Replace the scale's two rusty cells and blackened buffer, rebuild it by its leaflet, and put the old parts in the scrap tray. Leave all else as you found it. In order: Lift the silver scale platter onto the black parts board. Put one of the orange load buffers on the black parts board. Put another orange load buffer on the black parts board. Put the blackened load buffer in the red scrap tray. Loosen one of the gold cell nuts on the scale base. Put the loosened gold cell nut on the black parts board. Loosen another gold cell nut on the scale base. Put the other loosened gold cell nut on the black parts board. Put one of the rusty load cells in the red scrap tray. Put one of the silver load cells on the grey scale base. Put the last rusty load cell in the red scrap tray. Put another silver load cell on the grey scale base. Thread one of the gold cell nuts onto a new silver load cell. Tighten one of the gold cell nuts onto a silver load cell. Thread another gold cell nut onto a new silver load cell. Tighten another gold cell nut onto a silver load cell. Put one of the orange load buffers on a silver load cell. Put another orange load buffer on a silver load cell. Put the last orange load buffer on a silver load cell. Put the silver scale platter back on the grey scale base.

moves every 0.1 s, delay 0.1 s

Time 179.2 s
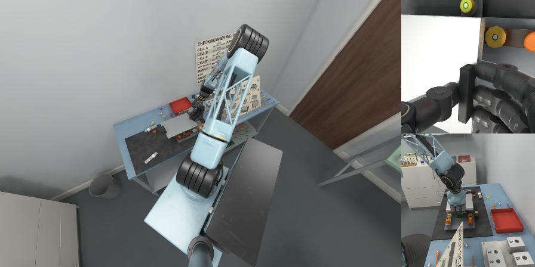C555 R480707435460588476576547545010t500482675i530515677m500515677r470515677e542556389

R452498475e483496503
R452497475e483496504
R452498476e482498505
R452498476e481499506
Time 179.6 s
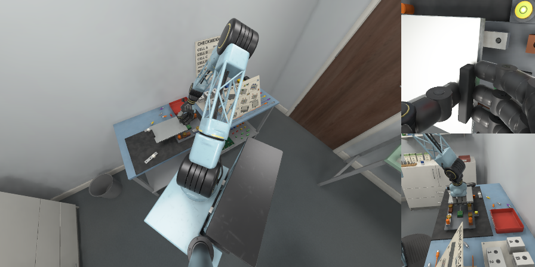C555 R460707425460588476576547545010t500482675i530515677m500515677r470515677e532552390

R453498475498499503500e480500506
R452497475e479500506
R452498476e478502506
R452500476e477503506
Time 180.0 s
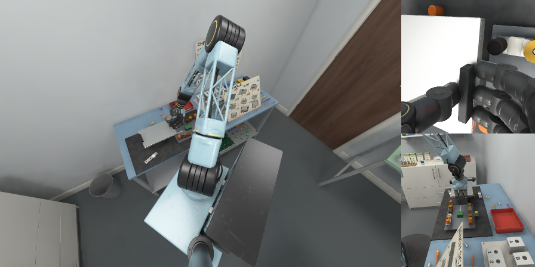C555 R440707415459588475575548546010t500482675i530515677m500515677r470515677e520551392

R452502476e476505507
R452504476e475507508
R453508476e474511510
R455513476e473515512
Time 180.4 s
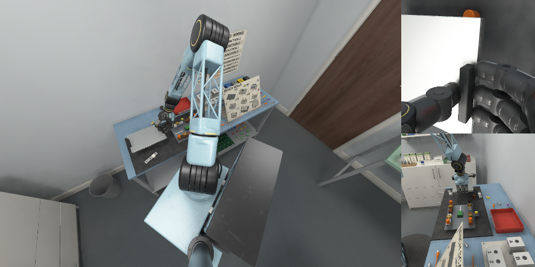C555 R421709405459588475575548546010t500482675i530515677m500515677r470515677e505552394

R458520478e474522515
R462527481e475529518
R473535486e482536521
R484538491e490540522
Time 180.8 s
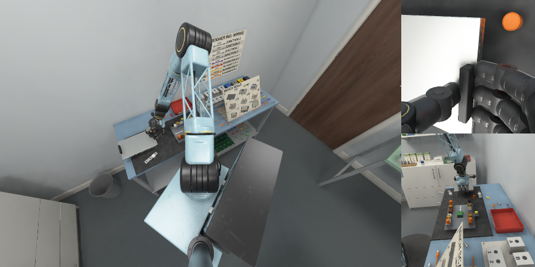C555 R406720398459588475575548546010t500482675i530515677m500515677r470515677e491561400

R494532496e499534518
R498523499501500501500t500529485i500485495m500485494r500485494e503524513
R500511499502500499500t500510496i500495498m500495498r500495498
R500503499502500498500t500499500i500501500m500501500r500501500
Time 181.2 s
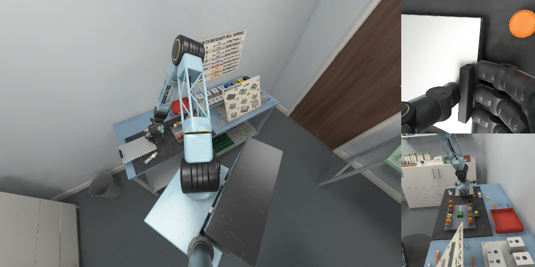C555 R403731396461589476576546547011t500481676i530515677m500515677r470515677e486569404

hold
Rt500500499i500501500m500501500r500501500
Rt500500499i500501500
Rt500499499i500503500m500503500r500503500
